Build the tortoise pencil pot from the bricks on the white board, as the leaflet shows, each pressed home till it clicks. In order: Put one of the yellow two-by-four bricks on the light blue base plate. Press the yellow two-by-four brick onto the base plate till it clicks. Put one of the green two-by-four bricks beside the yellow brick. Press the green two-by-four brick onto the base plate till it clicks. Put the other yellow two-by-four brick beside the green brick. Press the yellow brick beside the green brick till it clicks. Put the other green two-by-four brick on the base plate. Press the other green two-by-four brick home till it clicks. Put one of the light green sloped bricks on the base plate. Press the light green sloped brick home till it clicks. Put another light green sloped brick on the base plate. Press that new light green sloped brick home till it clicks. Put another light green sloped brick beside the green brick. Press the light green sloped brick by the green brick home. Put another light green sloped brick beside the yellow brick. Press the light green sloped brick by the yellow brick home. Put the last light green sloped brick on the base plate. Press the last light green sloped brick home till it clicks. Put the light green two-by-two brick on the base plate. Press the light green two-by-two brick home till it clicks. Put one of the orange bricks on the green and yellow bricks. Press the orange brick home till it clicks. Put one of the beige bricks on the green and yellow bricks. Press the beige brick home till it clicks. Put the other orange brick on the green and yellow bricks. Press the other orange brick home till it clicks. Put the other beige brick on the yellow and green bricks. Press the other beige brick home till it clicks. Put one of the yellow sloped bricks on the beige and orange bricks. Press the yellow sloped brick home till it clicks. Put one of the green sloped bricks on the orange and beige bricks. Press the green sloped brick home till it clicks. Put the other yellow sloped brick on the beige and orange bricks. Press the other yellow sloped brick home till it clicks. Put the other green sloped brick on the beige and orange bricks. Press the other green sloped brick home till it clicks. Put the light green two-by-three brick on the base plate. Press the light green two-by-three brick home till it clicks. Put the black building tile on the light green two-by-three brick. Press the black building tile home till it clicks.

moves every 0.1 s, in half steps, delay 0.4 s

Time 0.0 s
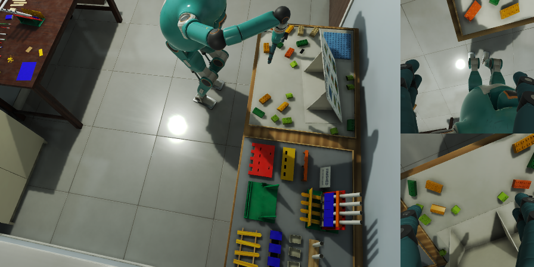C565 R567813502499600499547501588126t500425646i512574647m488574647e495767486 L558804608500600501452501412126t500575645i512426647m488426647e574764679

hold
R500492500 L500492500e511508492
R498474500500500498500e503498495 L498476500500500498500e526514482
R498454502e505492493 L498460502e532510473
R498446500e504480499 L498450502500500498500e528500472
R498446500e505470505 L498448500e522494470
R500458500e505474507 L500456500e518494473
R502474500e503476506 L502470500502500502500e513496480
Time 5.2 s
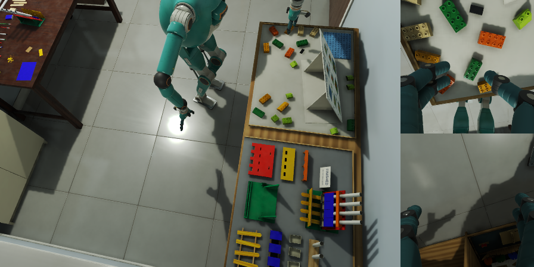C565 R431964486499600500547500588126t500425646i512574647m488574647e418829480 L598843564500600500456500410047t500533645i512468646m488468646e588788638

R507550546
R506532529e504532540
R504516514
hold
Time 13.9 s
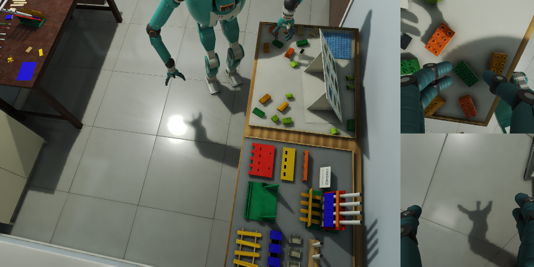C565 R403990587499600500594501533126t500425646i512574647m488574647e391859598 L584855557494600493400494498042t500530646i512471647m488471647e636793621

L483512509
hold
hold
L498514500
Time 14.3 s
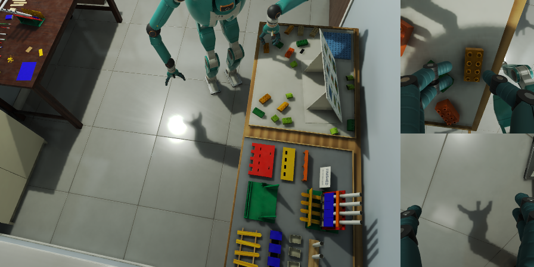C565 R403990587499600500594501533126t500425646i512574647m488574647e391859598 L568863559500600500400500506042t500530646i512471647m488471647e630803604

L496528501502498502500
L496538501e496514499
L498538500
L500530500
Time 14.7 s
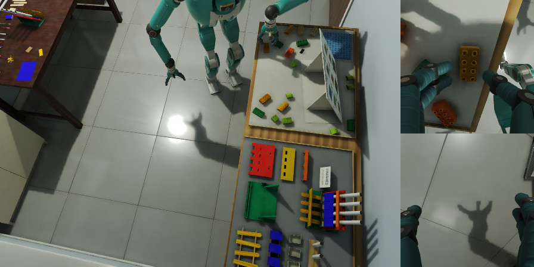C565 R403990587499600500594501533126t500425646i512574647m488574647e391859598 L567865559500600499400500507042t500530646i512471647m488471647e629804602

L500522500
L500510500
L500504500
hold
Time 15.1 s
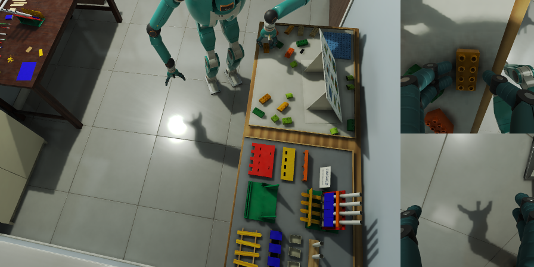C565 R403990588499600500594501533126t500425646i512574647m488574647e392859598 L566872560500600501400500506042t500530646i512471647m488471647e628807602

hold
Lt500494500i500506500m500506500
hold
Lt500494500i500506500m500506500
Lt500494500i500506500m500506500
Lt500494500i500506500m500506500
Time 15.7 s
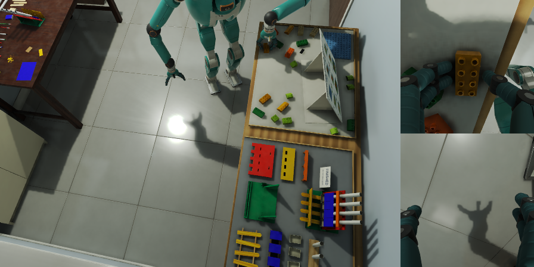C565 R403990588499600500594501533126t500425646i512574647m488574647e392859598 L566874560500600501400500506042t500530646i512471647m488471647e628809602

Lt500499499i500501499m500501499
Lt500487495i500510496m500510496
Lt500475489i500519493m500519493
Lt500467483i500526489m500526489
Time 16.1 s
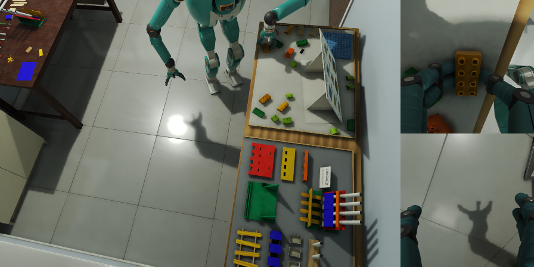C565 R403990587499600500594501533126t500425646i512574647m488574647e392859598 L566874560500600501400500506029t500524646i512477647m488477647e628809602

Li500525490m500525490
L500494500t500469484
L500486500
L500470500t500470485m500526490
L498454500
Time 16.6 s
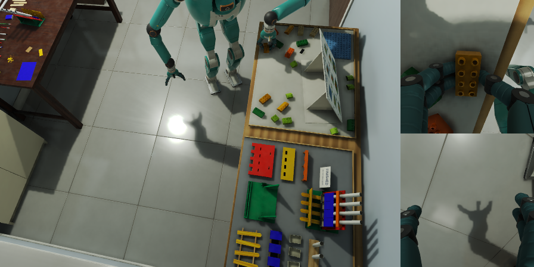C565 R403990587499600500594501533126t500425646i512574647m488574647e392859598 L566874560500600501400500506025t500521645i512479646m488479646e628809602

L498442500
L500434500
L500438500
L500452500
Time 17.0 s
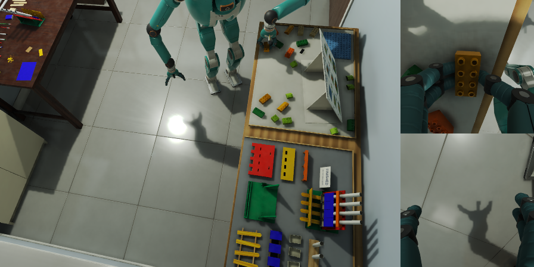C565 R403990587499600500594501533126t500425646i512574647m488574647e392859598 L566871560500600501400500506025t500521645i512479646m488479646e628807602

L500470500
hold
L500498500
hold
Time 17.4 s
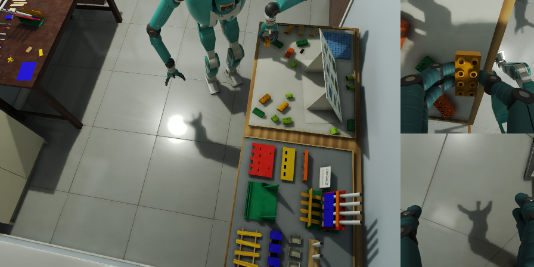C565 R403990587499600500594501533126t500425646i512574647m488574647e392859598 L566858560500600500400500506025t500521645i512479646m488479646e629801602

hold
B503498500
B512493500
B525485499
B538478498
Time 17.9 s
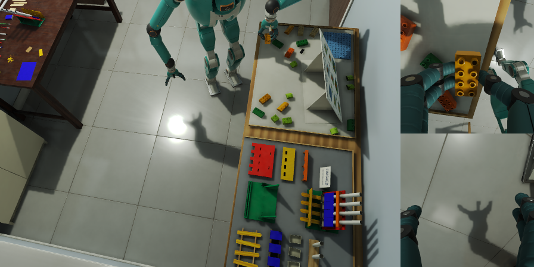C565 R403990588499600500594501533126t500425646i512574647m488574647e392859598 L566854560500600501400500506025t500521645i512479646m488479646e629799601

B547473498
B550471498
B550471498
B545473498
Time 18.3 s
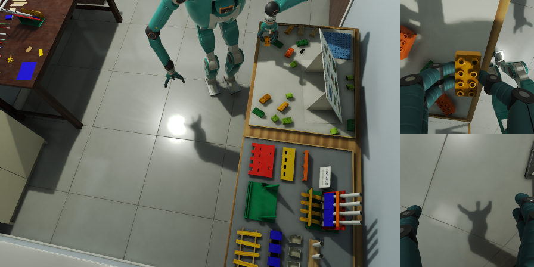C565 R401990580499600500595501533126t500425646i512574647m488574647e390859593 L565854552500600500400500506025t500521645i512479646m488479646e627799596

B536478499
B524486499
B511494499
hold
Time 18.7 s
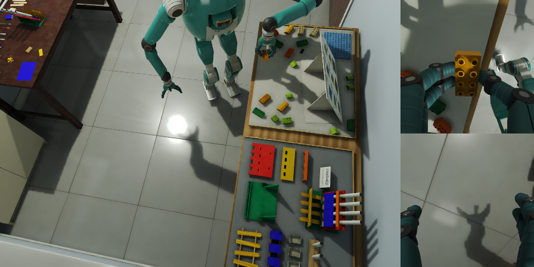C565 R396990556499600500595501532126t500425646i512574647m488574647e386859570 L559854527500600501400500507025t500521645i512479646m488479646e622799571

hold
hold
hold
hold
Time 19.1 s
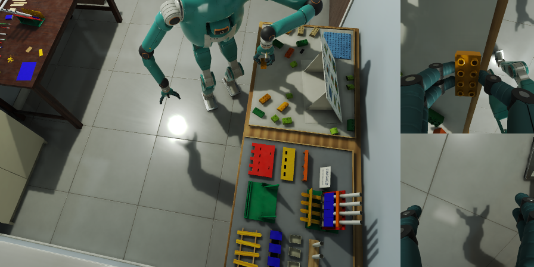C565 R394990546499600501595501532126t500425646i512574647m488574647e383859557 L557854516500600501400500507025t500521645i512479646m488479646e619799557

hold
hold
L524502511500496500500
L548504525500490500500
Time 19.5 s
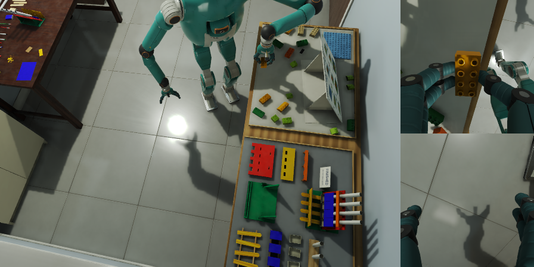C565 R394990547499600500595501532126t500425646i512574647m488574647e383859558 L557854517500600501400500507025t500521645i512479646m488479646e620799558

L573504546500482500500
L588504562500476500500
L590504576500470500500
L587504582500468500500
L586504586500466500500
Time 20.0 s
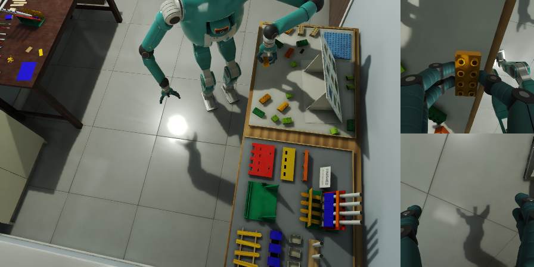C565 R394990547499600500595501532126t500425646i512574647m488574647e383859557 L562855519500600501400500504025t500521645i512479646m488479646e622798563

L586504588500462500500
L585502584500460500500
L591502580500458498500
L599504570500456498500e449418580
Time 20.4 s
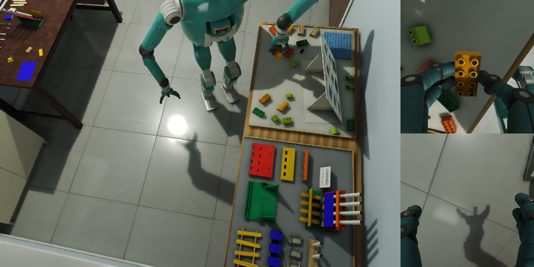C565 R394990547499600500595501532126t500425646i512574647m488574647e383859557 L581856535500600500401500483025t500521645i512479646m488479646e630788590

L606504559500454500500e456442559
L613504542500454500500e471468535
L619506527500454500500e488488514
L621506510500456500500
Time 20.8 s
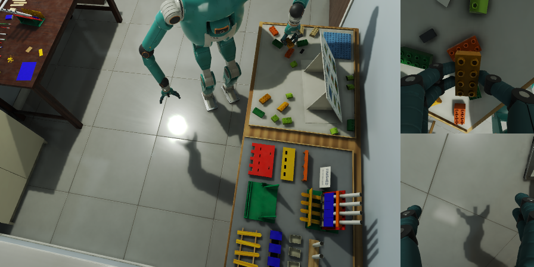C565 R394990547499600500595501532126t500425646i512574647m488574647e383859557 L599857553500600500411500455025t500521645i512479646m488479646e623766616

L619506500500458498500
L619508497500462498500
L620508494502464500500
L621510496500466500500
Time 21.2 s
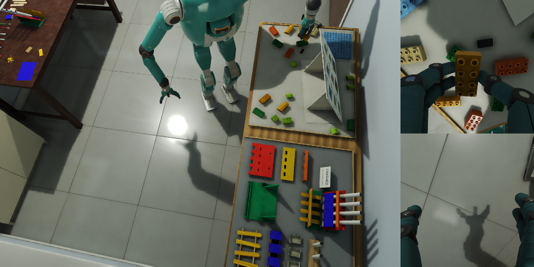C565 R394990547499600500595501532126t500425646i512574647m488574647e383859557 L623858562499600500431499428025t500521645i512479646m488479646e617758625

L619514500500468498500
L609516510500472498500
L593518514500478498500
L571518516500486498500
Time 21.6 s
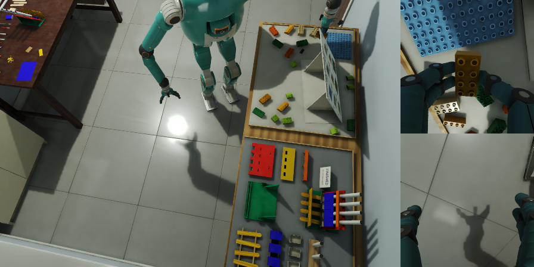C565 R394990547499600500595501532126t500425646i512574647m488574647e383859557 L649859562499600500455500411025t500521645i512479646m488479646e621764620

L546516513502490498500
L521508507
hold
L500500500
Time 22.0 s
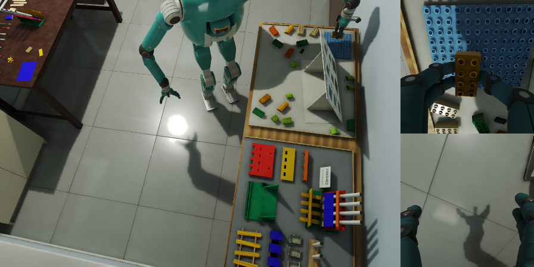C565 R394990547499600500595501532126t500425646i512574647m488574647e383859557 L672863563499600500474499403025t500521645i512479646m488479646e626773614

hold
L500504500
L501522504502500500500
L501540508504498501500
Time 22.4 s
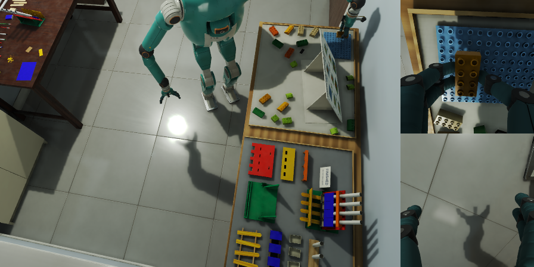C565 R394990547499600500595501532126t500425646i512574647m488574647e383859557 L678865565500600500479500402025t500521645i512479646m488479646e627777611

L501536506
L500520502
L500510500
L500508500t500471486i500526490m500526489
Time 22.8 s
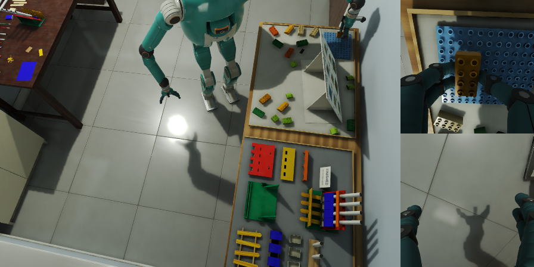C565 R394990547499600500595501532126t500425646i512574647m488574647e383859557 L678867566500600501478501402025t500521645i512479646m488479646e628777611

L500506500
L500506500
hold
hold
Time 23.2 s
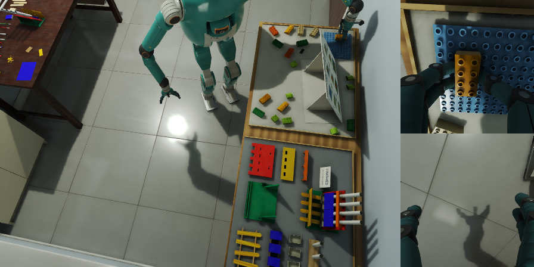C565 R394990547499600500595501532126t500425646i512574647m488574647e383859557 L678873566499600502479502402025t500521645i512479646m488479646e629780609

L500500500
L500496500
L500496500
L500496500498500498500
hold
L500502500
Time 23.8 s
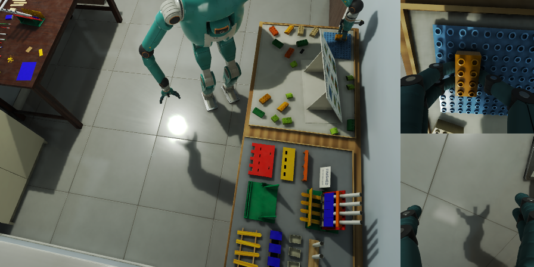C565 R394990547499600500595501532126t500425646i512574647m488574647e383859557 L678873566499600503479502402025t500521645i512479646m488479646e629781609

L500506500
L500506500
L500506500
L500508500
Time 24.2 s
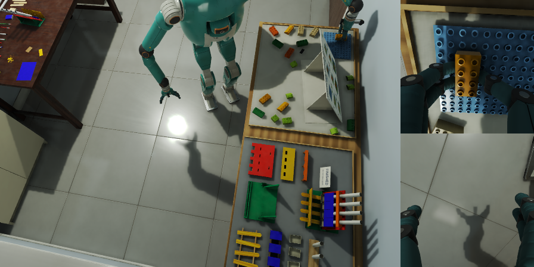C565 R394990547499600500595501532126t500425646i512574647m488574647e383859557 L678872566500600501479501402025t500521645i512479646m488479646e628780610

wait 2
L500502500
L500496502
hold
L500496500498500498500
hold
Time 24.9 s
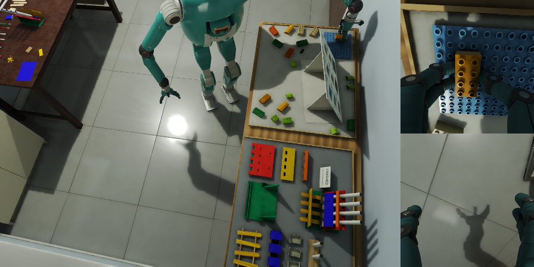C565 R394990547499600500595501532126t500425646i512574647m488574647e383859557 L678873566500600502479502402025t500521645i512479646m488479646e628780610

L500502500
L500506500
L500508500
L500506500
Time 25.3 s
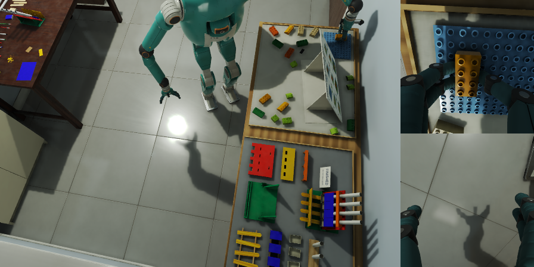C565 R394990547499600500595501532126t500425646i512574647m488574647e383859557 L678872566501600501479501402025t500521645i512479646m488479646e628779610

L500508500
hold
hold
L500510500t500484494i500514495m500514495
Lt500499500i500501500m500501500
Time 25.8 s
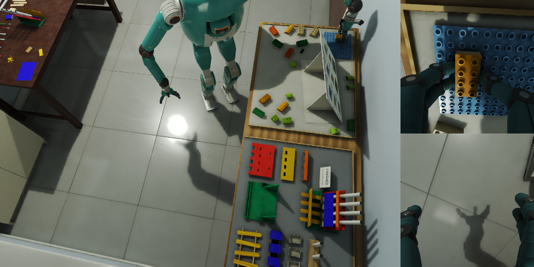C565 R394990547499600500595501532126t500425646i512574647m488574647e383859557 L678873566501600501479501402025t500521645i512479646m488479646e628780610

Lt500501500i500499500m500499500
L500508500t500502500i500497500m500497500
L500502500t500503500i500496500m500496500
L498492500t500508500i500491500m500492500
L498474500t500518500i500482500m500482500
L500458502t500515500i500485500m500485500
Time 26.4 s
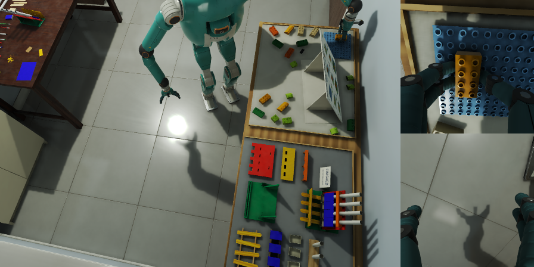C565 R394990547499600500595501532126t500425646i512574647m488574647e383859557 L678873566501600501479501402029t500523645i512478646m488478646e628780610

L504462514504500499500i500490500m500490500
L506476527508500499500i500497500
L508490537510500499500
L508496543510500499500
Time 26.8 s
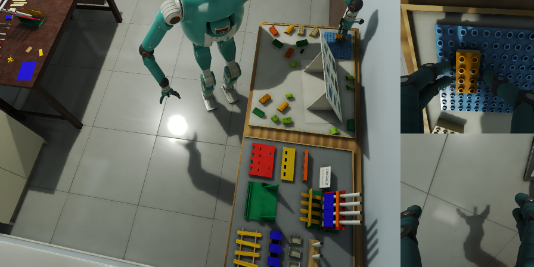C565 R394990547499600500595501532126t500425646i512574647m488574647e383859557 L678870566501600501479501402051t500535645i512466647m488466646e628778611

L507502533508500499500
L505508519506500499500
L503514508
L502516502
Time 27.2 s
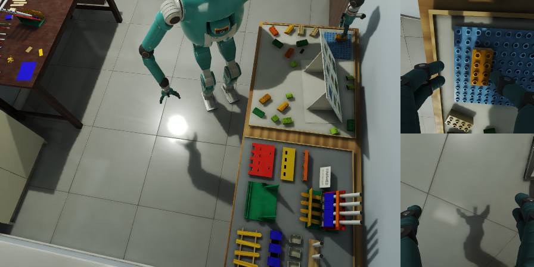C565 R394990547499600500595501532126t500425646i512574647m488574647e383859557 L680865573502600506479507402063t500541645i512460647m488460646e627775613

L500520498
L499526496
L500532498
L500538500
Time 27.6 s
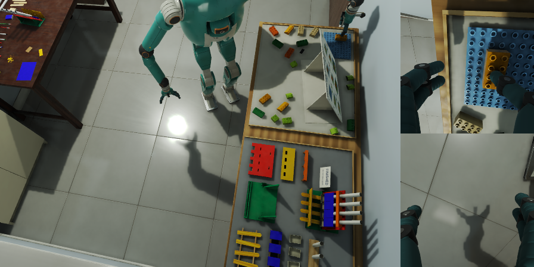C565 R394990547499600500595501532126t500425646i512574647m488574647e383859557 L681867577502600510479510403063t500541645i512460647m488460646e627775613

L500538500t500505502
L500538500t500507503
L501536504t500509504
L501536508t500510504
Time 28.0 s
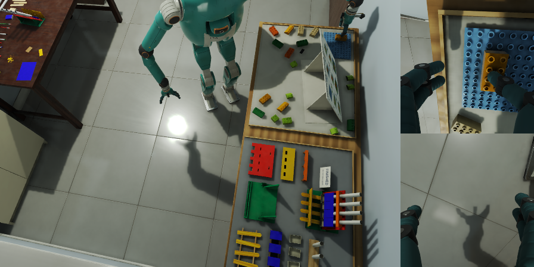C565 R394991547499600500595500532126t500425646i512574647m488574647e383859557 L680868576503600507479507402060t500537643i512460647m488460646e627776613

Lt500511504
L501538506t500511503
Lt500512503
Lt500512503
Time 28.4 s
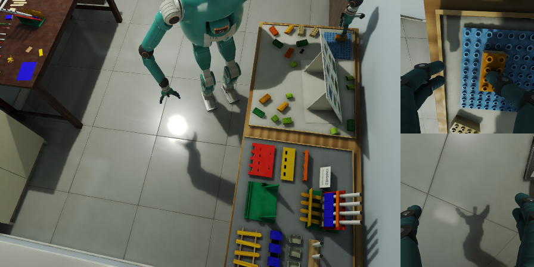C565 R394991547500600500595500532126t500425646i512574647m488574647e383859557 L680869575503600505479506402058t500536644i512460647m488460646e627776613

L500536502t500512502
L500520502t500512502
L498502502t500512502
L498482498t500511501
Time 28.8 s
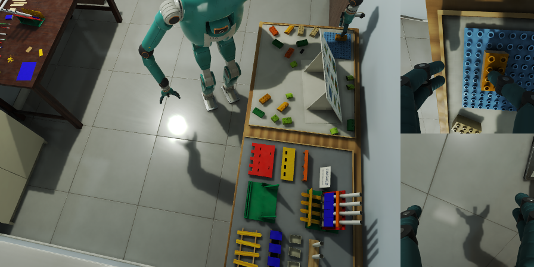C565 R394991547499600500595500532126t500425646i512574647m488574647e383859557 L681868576502600505479505402061t500538645i512460647m488460646e627776613

L497468496
L498472500t500502499
Lt500493499
Lt500491499
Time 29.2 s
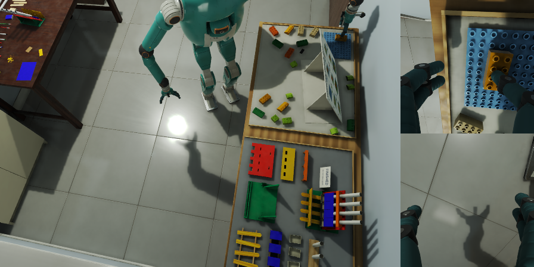C565 R394990547499600500595501532126t500425646i512574647m488574647e383859557 L681867577502600507479508403068t500545647i512460647m488460646e627775613

hold
Lt500496499
L500498498
L501494496
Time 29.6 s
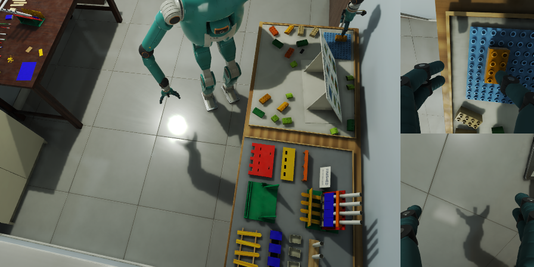C565 R394990546499600500595501532126t500425646i512574647m488574647e382859557 L680863577502600509479510403070t500547646i512460647m488460646e626773614

L501490494
L501504492
L499520494502500500500
L500528498
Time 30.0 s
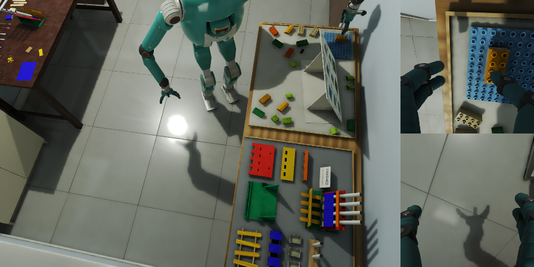C565 R394990546499600500595501532126t500425646i512574647m488574647e383859557 L680863576502600510479510403064t500541645i512460647m488460646e626773614

L500524500
L500520500
L500514500
L501508504
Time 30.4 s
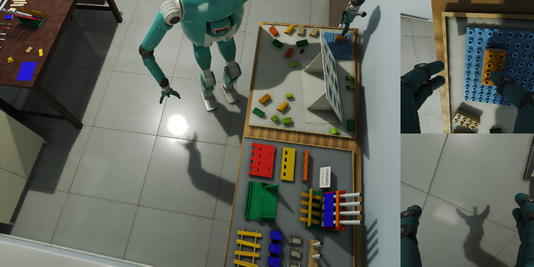C565 R394990547499600500595501532126t500425646i512574647m488574647e383859557 L680864575502599510479511403064t500541645i512460647m488460646e627775613

L499506506
L499504508
L499504508
Lt500500501
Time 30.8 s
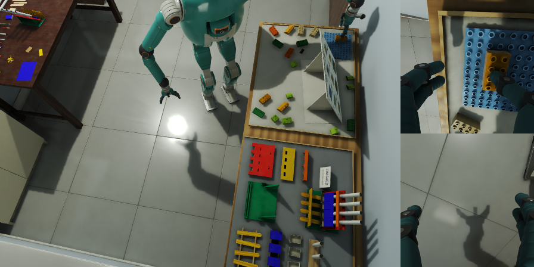C565 R394990546499600500595501532126t500425646i512574647m488574647e383859557 L681868575503599510479510403063t500540645i512460647m488460646e627776612

hold
hold
L499506504
Lt500499500
